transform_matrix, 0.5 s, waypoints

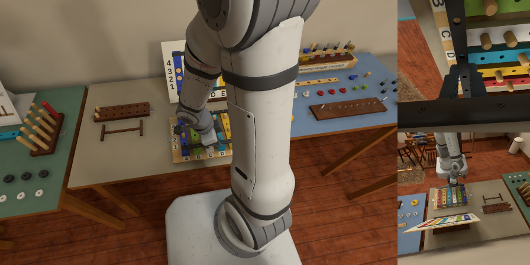R 346 9 59, 0 -42 -91, 100 -1 0, 15. Base. Camera -7 138 675, 55 -9 -83, -16 -99 0
matrix: 0.009 1.000 0.001 0.346 0.910 -0.008 -0.415 0.009 -0.415 0.004 -0.910 0.059; gripper: 0.015
base: 0.000 0.000 0.000

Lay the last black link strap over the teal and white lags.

matrix: 0.009 1.000 0.001 0.347 0.910 -0.008 -0.415 0.010 -0.415 0.005 -0.910 0.047; gripper: 0.008
